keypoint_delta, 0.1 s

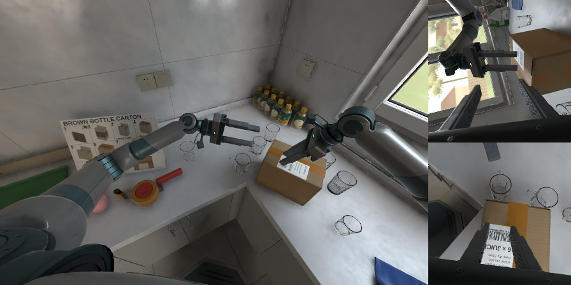R 291 497 387, -36 91 23, 55 0 84, 42. L 152 423 436, 98 13 -15, -12 99 7, 77. Base. Head 12 46. Camera 696, 0 72 69, 100 0 0

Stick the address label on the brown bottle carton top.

R549460466492500490509500515 L499499499501500499501500499 B500500500
